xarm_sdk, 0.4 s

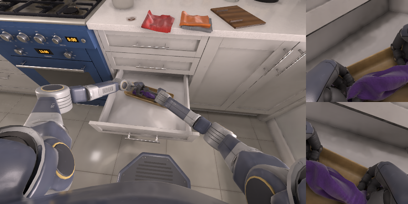R 579 32 10, 8 28 -96, 97 -26 1, 6, tips 17 32 106, 18 62 108, 6 44 67, -10 42 60, -21 40 54. L 606 131 13, -9 -29 -95, -96 27 0, 0, tips 17 -40 106, 19 -55 107, 7 -45 63, -10 -43 56, -22 -42 51. Base. Head 6 57. Camera 103 8 703, 54 5 -84, 10 -100 0
right.set_servo_cartesian([579.4, 31.6, 9.6, 179.7, -17.1, 75.1])
right.set_gripper_position(53)
right.move_thumb(17.3, 32.0, 106.2)
right.move_index(17.9, 61.6, 107.6)
right.move_middle(6.4, 44.4, 66.9)
right.move_ring(-9.6, 41.7, 59.6)
right.move_little(-21.5, 40.1, 53.6)
left.set_servo_cartesian([605.9, 130.9, 13.4, 179.7, -17.8, -105.4])
left.set_gripper_position(0)
left.move_thumb(17.5, -39.8, 105.5)
left.move_index(19.0, -54.8, 107.3)
left.move_middle(6.5, -45.4, 62.5)
left.move_ring(-9.7, -43.1, 55.9)
left.move_little(-21.8, -41.7, 50.8)
base.move(0.0, 0.0, 0.0)
head.move(5.6, 57.3)

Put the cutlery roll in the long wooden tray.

right.set_servo_cartesian([581.2, 31.3, 6.6, 180.0, -17.5, 75.5])
right.set_gripper_position(12)
right.move_thumb(17.6, 35.0, 105.0)
right.move_index(18.3, 58.4, 106.2)
right.move_ring(-9.6, 41.7, 59.7)
right.move_little(-21.3, 40.1, 53.5)
left.set_servo_cartesian([607.5, 131.3, 7.3, 179.6, -17.6, -105.3])
left.move_thumb(17.9, -45.5, 102.6)
left.move_index(19.8, -49.9, 104.3)
left.move_ring(-9.8, -43.2, 55.7)
left.move_little(-21.0, -42.0, 51.5)
base.move(-0.1, 0.1, 0.0)
